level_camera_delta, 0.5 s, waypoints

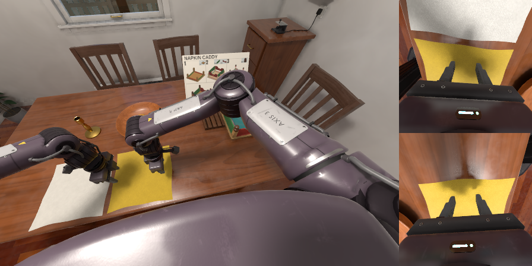R -175 606 222, 0 100 0, 20 0 -98, 49. L -380 606 180, 0 100 0, -20 0 98, 50. Base. Head -12 56. Camera 670, 0 83 56, 100 0 0

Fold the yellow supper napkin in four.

R501551498500500500500 L499551499 B500500500
